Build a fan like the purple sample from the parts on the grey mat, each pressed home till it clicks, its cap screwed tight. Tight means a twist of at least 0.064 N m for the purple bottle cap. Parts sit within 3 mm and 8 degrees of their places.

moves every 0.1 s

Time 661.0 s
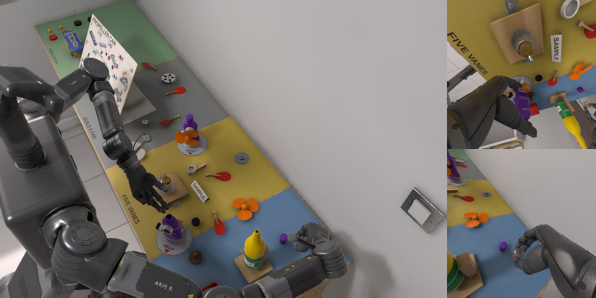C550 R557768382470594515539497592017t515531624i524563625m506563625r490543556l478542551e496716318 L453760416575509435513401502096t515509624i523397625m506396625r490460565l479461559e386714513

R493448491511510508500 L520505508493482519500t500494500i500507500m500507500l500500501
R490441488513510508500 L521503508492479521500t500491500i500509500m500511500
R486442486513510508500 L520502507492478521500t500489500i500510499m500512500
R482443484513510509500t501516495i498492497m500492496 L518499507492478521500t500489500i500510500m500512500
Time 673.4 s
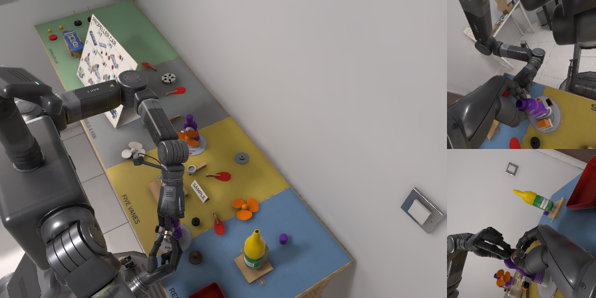C550 R456765384511467594599499488017t515531625i523562625m506563625r490543556l478542551e467742296 L458757397501600500509500600021t514472624i523436625m507435624r490457556l478458551e427707489

R500498497
hold
hold
Rt501517494m500493498
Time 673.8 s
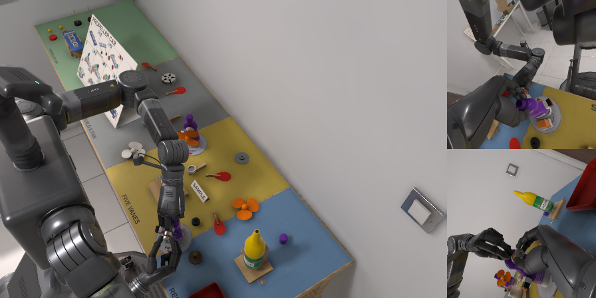C550 R456764383511466594599499488017t515531625i523562625m506563625r490543556l478542551e467741295 L458757397501600499509501600021t514472624i523436625m507435624r490457556l478458551e427708489

hold
hold
R501500501499499501500
R501500502
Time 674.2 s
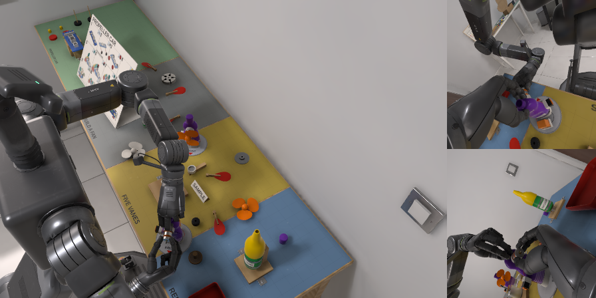C550 R456764383511467594599500489017t514531624i523563625m506564625r490543556l478542551e467741295 L458757397501600499509501600021t514472624i523436625m507435624r490457556l478458551e427708489

R502500504499498500500
R502500505
R502500506
R501499506
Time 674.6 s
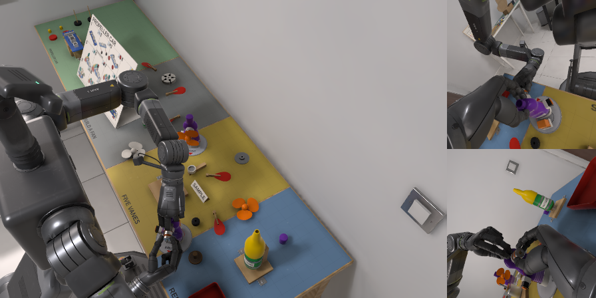C550 R457765384510468594599499490017t514531624i523563625m506564625r490543556l478542551e468741295 L458757397501600499509501600021t514472624i523436625m507436624r490457556l478458551e427708489

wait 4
Rt503516495
hold
hold
R500498500
R500498497
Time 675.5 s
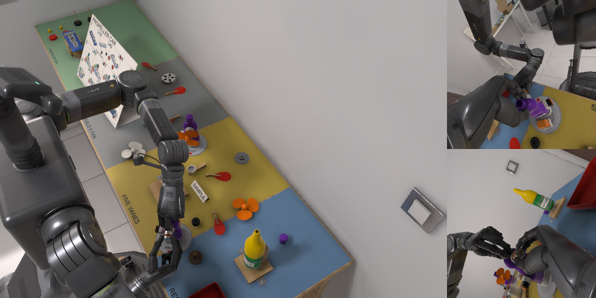C550 R457765384509467594599499490017t514531624i523563625m506564625r490543556l478542551e468741295 L458757397501600499509500600021t514472624i523436625m507435624r490457556l478458551e427707489

R500499497
hold
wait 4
R501499500
hold
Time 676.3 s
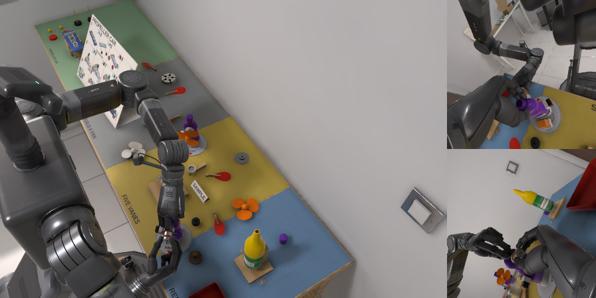C550 R456764383509467594599499490017t515531624i523563625m506564625r490543556l478542551e468740294 L458757397501600499509501600021t514472624i523436625m507435624r490457556l478458551e427708489

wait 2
R500500501500501500500
R500500502
R500500505500502500500
R501499507
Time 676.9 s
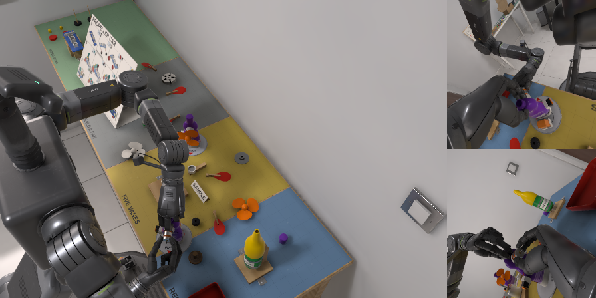C550 R456764383511467594599499489017t515531624i523563625m506564625r490543556l478542551e467741295 L458757397501600499509501600021t514472624i523436625m507435624r490457556l478458551e427708489

R501499507
R501499506
R501498506
hold
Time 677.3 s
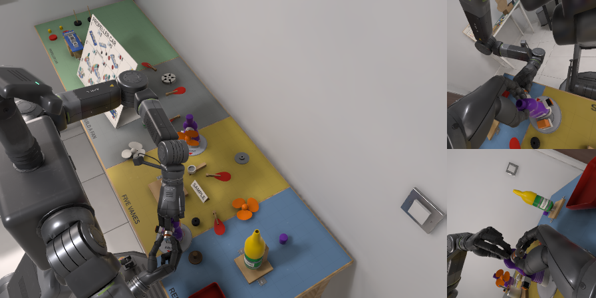C550 R456765384512467594599499488017t515532624i523563625m506564625r490543556l478542551e467742296 L458757397500600500509500600021t514472624i523437625m507436624r490457556l478458551e427707489

Rt503515496i499491497m500491497
R501498505500500500500
hold
hold
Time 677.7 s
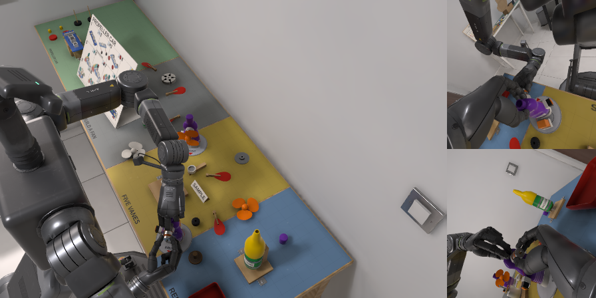C550 R457765384512468594599499487017t515531624i524562625m507563625r490543556l478542551e467742295 L458757397500600500509500600021t514472624i523437625m507436624r490457556l478458551e427707489

R500498501
R499498497
hold
hold
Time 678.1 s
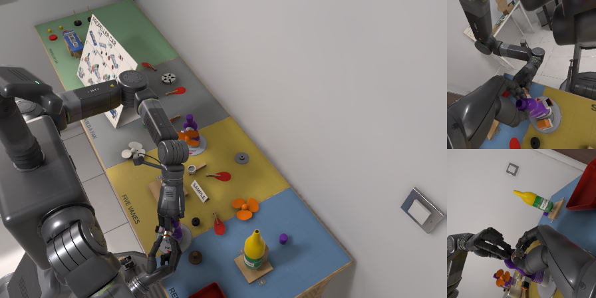C550 R456764383511467594599499488017t516531624i524562625m507563625r490543556l478542551e467741295 L458757397501600499509501600021t514472624i523436625m507435624r490457556l478458551e427708489

R501499500
hold
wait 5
R501499502
R501499504e503501504
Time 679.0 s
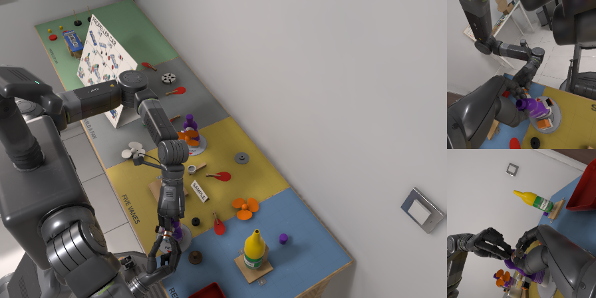C550 R456764383512467594599499488017t516530624i524562625m507563625r490543556l478542551e467741295 L458757397501600499509501600021t514472624i523436625m507435624r490457556l478458551e427708489

R501499505
R501499506
R501499507
hold
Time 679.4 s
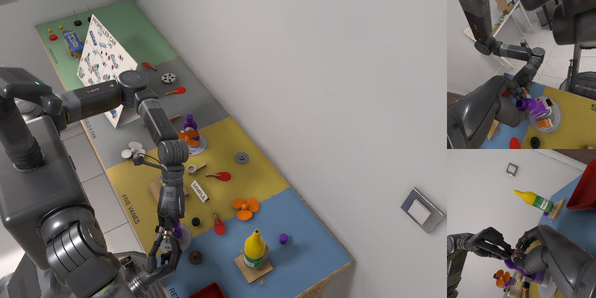C550 R456764383512467594599499487017t516531624i524562625m507563625r490543556l478542551e468741296 L458757397501600500509500600021t514472624i523437625m507436624r490457556l478458551e427707489

R501498507
Rt500516495m499493497
hold
hold
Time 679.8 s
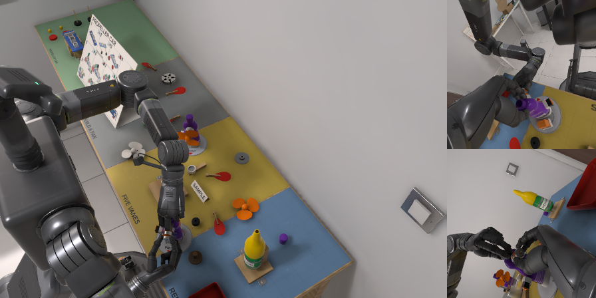C550 R456764384512468594599499487016t516531624i524562625m506563625r490543556l478542551e468742296 L458757397501600500509500600021t514472624i523437625m507436624r490457556l478458551e427707489

hold
R501499505
R501499504
hold
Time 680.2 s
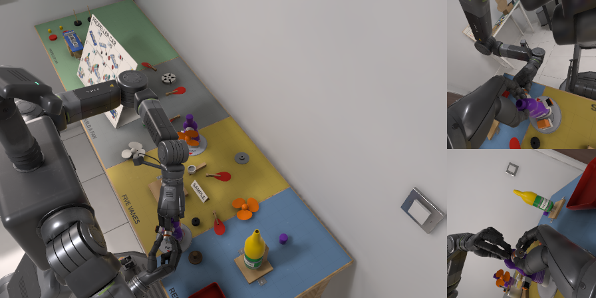C550 R456764384512467594599499487016t516531624i524562625m506563625r490543556l478542551e468742296 L458757397501600500509500600021t514472624i523437625m507436624r490457556l478458551e427707489

R501500503
hold
hold
hold
hold
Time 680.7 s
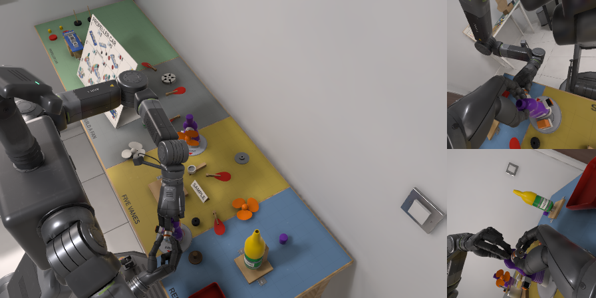C550 R456764384512467594599499488016t516531624i524562625m506563625r490543556l478542551e467742296 L458757397501600499509501600021t514472624i523437625m507436624r490457556l478458551e427708489

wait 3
R501500502
R501500501
R501501500
R501501501
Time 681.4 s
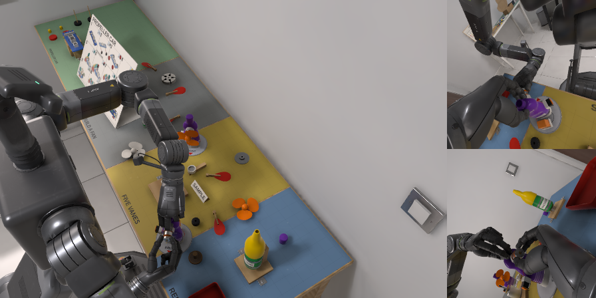C550 R456765383512467594599499488017t515531624i524562625m506563625r490543556l478542551e467741296 L458757397501600499509501600021t514472624i523436625m507435624r490457556l478458551e427708489

R501502501
R501502501
R501502501
hold
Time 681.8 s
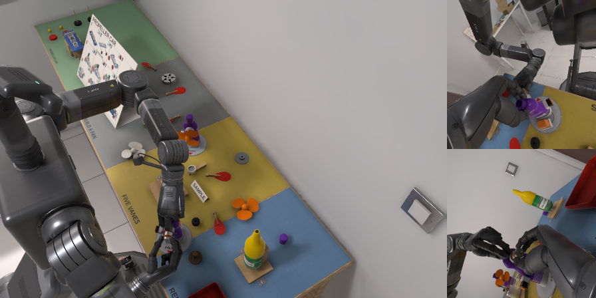C550 R457765384511467594599499488017t515531624i524562625m506563625r490543556l478542551e467742296 L458757397501600499509501600021t514472624i523436625m507436624r490457556l478458551e427708489

hold
hold
hold
R500499502498500501500t499511497i499494498m500495498
R500498502496500501500t499512497m500494498
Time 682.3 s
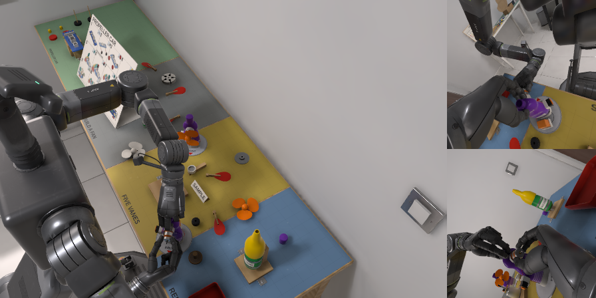C550 R456765384512468594599500488017t515531624i524563625m506563625r490543556l478542551e467742296 L458757397501600499509501600021t514472624i523436625m507436624r490457556l478458551e427708489

R501497503494500501500t500514496i499492498m500493497
R501497503493500501500t500516495i498492497m500492496
R501497504492500501500
R500497503492500501500m500492497
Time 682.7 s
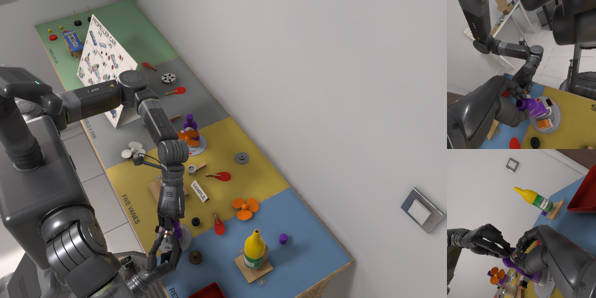C550 R457765384512477597599500487017t515531624i523562625m506563625r490543556l478542551e468739294 L458757397501600499509501600021t514472624i523436625m507436624r490457556l478458551e427708489

R501497503492500501500
R501497502494500501500
R501498502
hold
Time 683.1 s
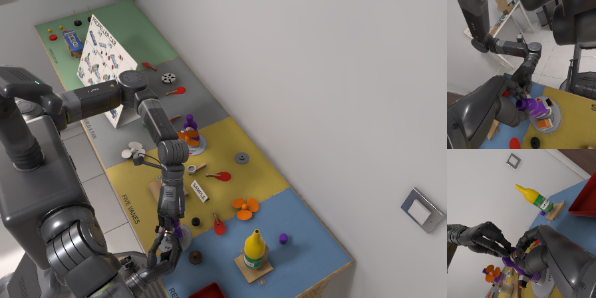C550 R457764385512484598599500487017t514531624i523562624m506563625r490543556l478542551e468737292 L458757397501600499509501600021t514472624i523436625m507435624r490457556l478458551e427708489

hold
hold
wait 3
Rt503525491i498488496m499487495r500500501
R501500502t504532486i498484494m499484492 Lt504466486i498515495m499515494
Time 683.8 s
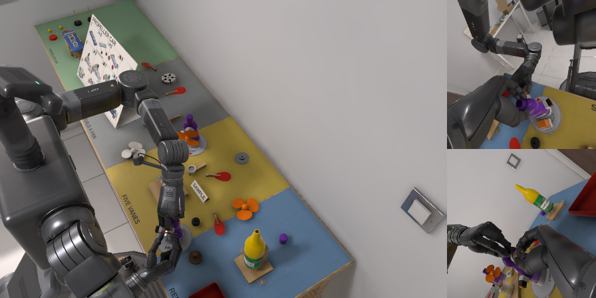C550 R457764385512484598599500487016t514531624i523562624m506563625r490543556l478542551e468737292 L458757397501600499509501600021t514472624i523436625m507435624r490457556l478458551e427708489

R501500505t504533486 L500510499
R501499507i498483494m500483492r500500499 L499510495
R501499509i497484494 L499510492
R501498512 L499510490e506502492
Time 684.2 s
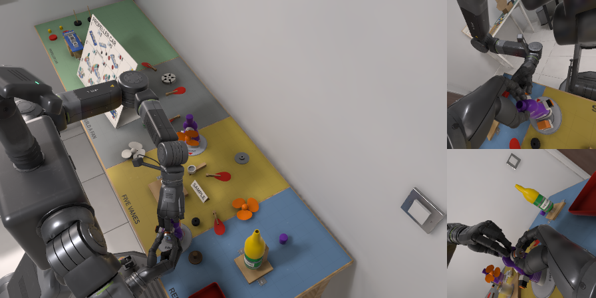C550 R457764386513484598599500487016t514532624i524561624m507563625r490543556l478542551e468738293 L458757396501600501509499600021t514476624i523440624m506439623r490457556l478458551e427707488

R501498515 L499509489499501501500
R501497516t505534485i497485495m498484493 L498509488
R501497516 L498509489t505459485i499508497
hold
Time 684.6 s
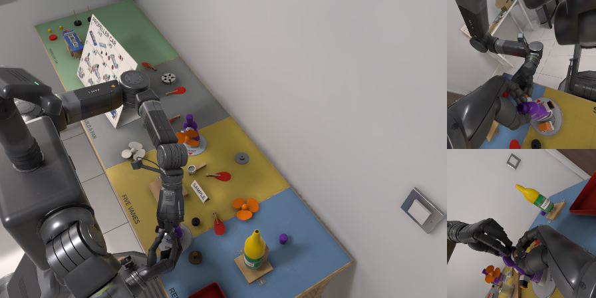C550 R457764386513484598599500486015t514533624i523562625m506564624r490543556l478542551e468738293 L458757394501600502509498600022t514482625i522446622m506445621r490457556l478458551e429706486

R502498515
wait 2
R502498516 L498509490
R501498517 L498509489
L498509489
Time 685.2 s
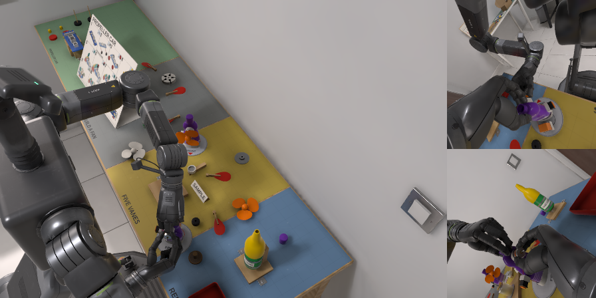C550 R457764386514484598599500486015t514533624i523562625m506564624r490543556l478542551e468738293 L458757394501600503509497600022t515484625i522447622m506447620r490457556l478458551e429706486

R501498517
Lm500502499
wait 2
R501498513t504529488i498486495m500485495 L498509495t504456487i500500499m499500500
R501499509t503526490i499488496m500486496 L498509499t503459489i500499500m500499501
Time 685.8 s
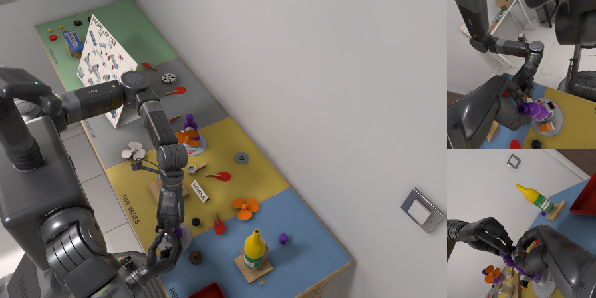C550 R457764387514484598599500486015t515533624i523562625m506564624r490543556l478542551e468739293 L458757394501600503509497600022t515484625i522448621m506447620r490457556l478458551e429705486

R501499506t503524491m500487497 L499509502t503462490i500498501m500498501
R501499502500499500500t503523492i498489497m499488497 L499509505t503465491
R500499499t502522492i498490497e503497500 L499509507t502468492m500501500
R500499497t502521492m499489496 L499509508t502471492i500502499
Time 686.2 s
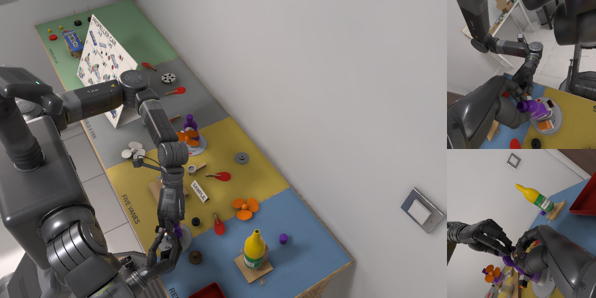C550 R457764386513485598599500487016t515532624i524562625m506564625r490543556l478542551e468738293 L459757396501600500509500600022t515477624i523441624m506440623r490457556l478458551e428706488

R500500497t502521493i498491497 L500510507m500504499
Rt503520493 Lt502476493
hold
Rm500490496
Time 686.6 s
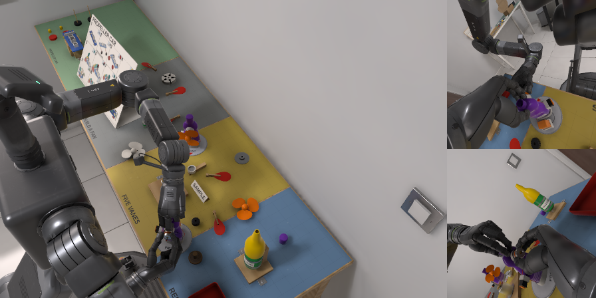C550 R457764386513484598599500487016t515532624i524562625m506564625r490543556l478542551e469738293 L459757396500600498509502600021t516473624i524437624m506436624r490457556l478458551e427707488

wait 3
R500500499t501510497i499496499m500495498 L499505501t501479494i499507498
Rt499500500i500499500m500499500 L499500501t501484496i499505499m500506499
Rt500499500i500501500m500501500 L499499500t500495499i500502500m500502500
Rt500499500i500502500m500502500 Lt500501500i500499500m500499500
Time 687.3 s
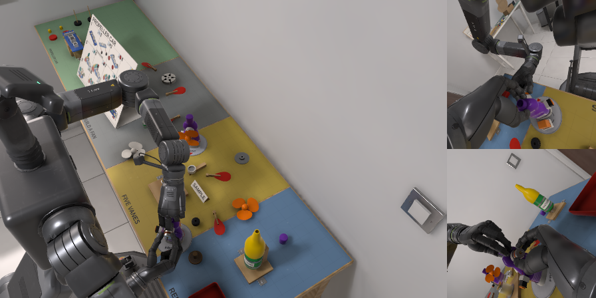C550 R457764385513484598599500487019t514529625i524563625m506564625r490543556l478542551e469738293 L459756396500600499509501600022t516474624i524436625m506436624r490457556l478458551e427707488

R500500499t500499500i500503500m500503500 L499499501t500501500
R500500498t500498500i500503500m500503500 L499499502t500501500i500498500m500498500
R499500494t500492499i500507500m500507500r500500503l500499503 L499498502t500502500i500497500m500497500
R498499489t501491499m500505500r500499504 L499495502t500504499i500495500m500494500r500501502l500501501
